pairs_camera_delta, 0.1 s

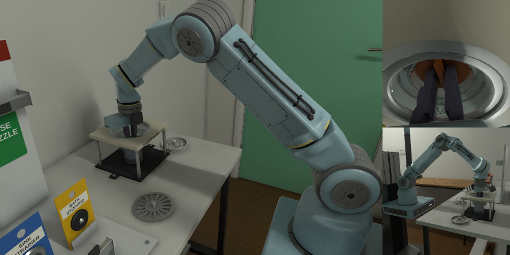R -180 30 880, 0 89 45, 74 -30 60, 12. Camera 508, 0 -89 -45

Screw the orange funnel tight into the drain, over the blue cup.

position x=+1 y=-4 z=-1 rotation rx=-0.1 ry=+0.0 rz=+0.0 grip=+9
